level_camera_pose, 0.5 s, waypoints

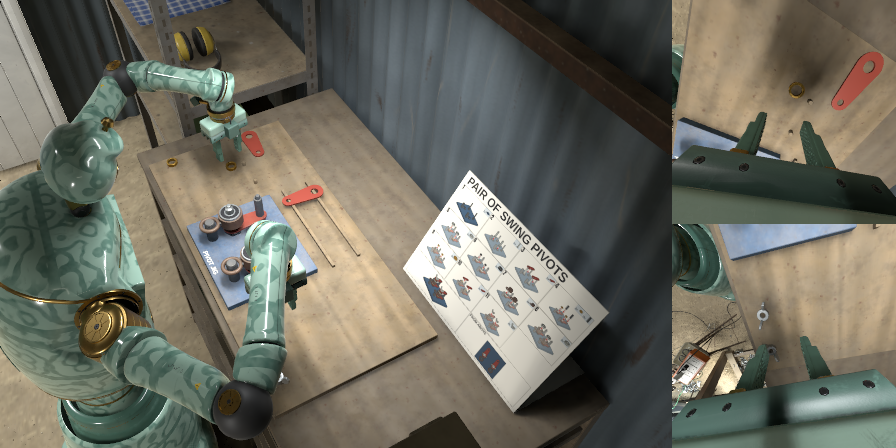R -124 1076 711, 0 100 0, 87 0 50, 44. L -292 1125 1236, 0 100 0, 74 0 67, 48. Base. Camera 1233, -1 75 66, 100 1 0
R469769428500600500587500550044 L427781559500600500574500567048 B500500500

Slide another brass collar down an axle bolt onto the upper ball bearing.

L425793568500600500549500587048
